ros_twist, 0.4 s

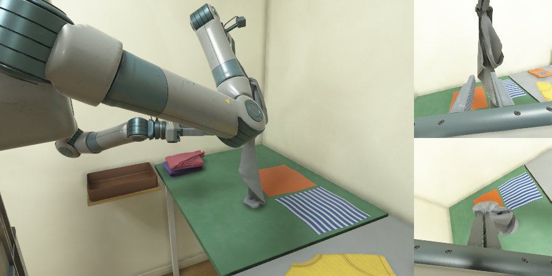R 692 4 1279, 67 8 -74, -49 -70 -52, 3. L 586 75 1106, 93 -35 -10, -36 -93 0, 36. Base. Camera 62 -746 1414, 50 80 -33, 84 -54 -3

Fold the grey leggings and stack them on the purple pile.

right_twist: {linear: {x: 0.000, y: 0.000, z: 0.000}, angular: {x: 0.00, y: 0.00, z: 0.00}}
right_gripper: {position: 0.000}
left_twist: {linear: {x: 0.054, y: -0.038, z: -0.009}, angular: {x: 0.00, y: 0.00, z: 0.00}}
left_gripper: {position: 0.033}
cmd_vel: {linear: {x: 0.000, y: 0.000}, angular: {z: 0.000}}
